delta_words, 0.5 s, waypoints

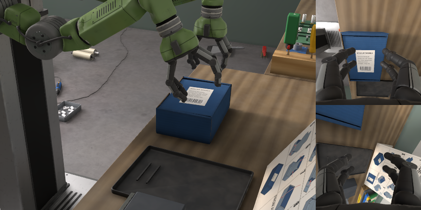R 107 454 969, 47 86 -18, 87 -49 -6, 75, tips 18 -46 146, 18 45 147, -18 45 147, -18 -45 147. L 156 500 1224, 0 100 0, 93 0 -37, 63, tips 19 40 147, 18 -39 146, -18 -39 147, -18 40 147. Base. Camera 1409, 0 46 89, 100 -1 0

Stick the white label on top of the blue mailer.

R down 1 tipaway 0 open 51t500471500i500529500m500528500r500471500 L right 12 up 26 away 24 tipaway 0 open 63t500531500i500465500m500465500r500534500 B500499500
